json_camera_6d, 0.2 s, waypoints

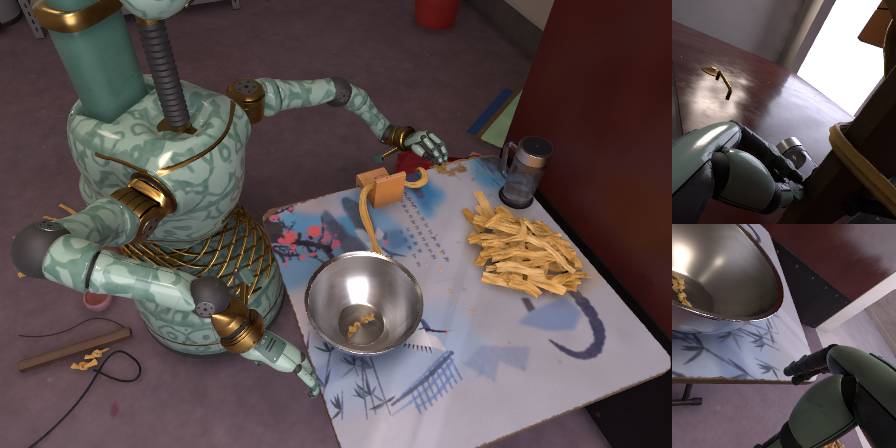R -78 234 754, -1 65 76, 90 33 -27, 81, tips 13 -10 103, 18 89 104, 3 90 105. L 252 -153 1168, 61 74 -28, -18 47 86, 0, tips 13 -34 105, 18 -45 106, 4 -44 105. Camera 789, 1 -65 -76
{"right": {"position": [-0.078, 0.234, 0.754], "rotation": [0.427, -0.684, 0.592, 0.904, 0.332, -0.269], "gripper": 0.081, "thumb": [0.013, -0.010, 0.103], "index": [0.018, 0.089, 0.104], "middle": [0.003, 0.090, 0.105]}, "left": {"position": [0.252, -0.153, 1.168], "rotation": [-0.776, 0.472, -0.419, -0.177, 0.474, 0.862], "gripper": 0.000, "thumb": [0.013, -0.034, 0.105], "index": [0.018, -0.045, 0.106], "middle": [0.004, -0.044, 0.105]}}

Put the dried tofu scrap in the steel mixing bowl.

{"right": {"position": [-0.078, 0.234, 0.754], "rotation": [0.427, -0.684, 0.591, 0.904, 0.332, -0.269], "gripper": 0.081, "thumb": [0.013, -0.010, 0.103], "index": [0.018, 0.089, 0.104], "middle": [0.003, 0.090, 0.105]}, "left": {"position": [0.252, -0.152, 1.168], "rotation": [-0.776, 0.472, -0.419, -0.178, 0.473, 0.863], "gripper": 0.000, "thumb": [0.014, -0.044, 0.100], "index": [0.017, -0.037, 0.102], "middle": [0.004, -0.043, 0.103]}}
